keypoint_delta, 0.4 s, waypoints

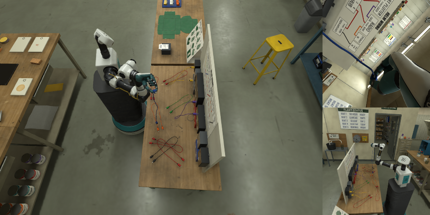R -85 857 570, 45 3 -89, 89 5 45, 3, tips 16 34 124, 16 59 125, 7 45 63, -10 43 56, -22 42 50. Base. Camera 1562, -4 88 47, 100 5 0

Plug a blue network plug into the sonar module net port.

R569474449583551565565550573t505534484i507467482m500500501r500500500l500500500 B500500500
